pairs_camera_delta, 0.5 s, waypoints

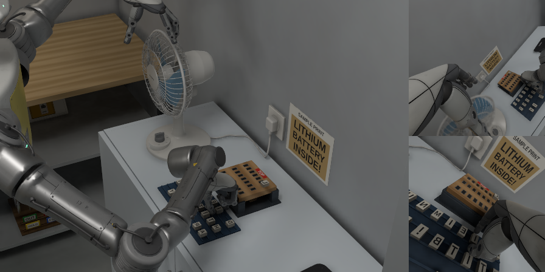R 41 198 1795, -1 83 56, 89 -25 38, 15, tips 15 29 134, 16 73 136, 7 47 80, -11 44 71. L -142 -256 1710, -1 83 56, -99 8 -14, 104, tips 9 10 133, 25 -112 135, 6 -113 135, -11 -113 131. Base. Camera 1990, 1 -83 -56

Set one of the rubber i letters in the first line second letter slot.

R: position x=+0 y=+0 z=+0 grip=-9 thumb thumb_x=+1 thumb_y=+5 thumb_z=+0 index index_x=+0 index_y=-7 index_z=+0 middle middle_x=-1 middle_y=+0 middle_z=-1 ring ring_x=+0 ring_y=+0 ring_z=+0 | L: position x=+0 y=+0 z=+0 | base forward=+0 left=+0 turn_left=+0.0
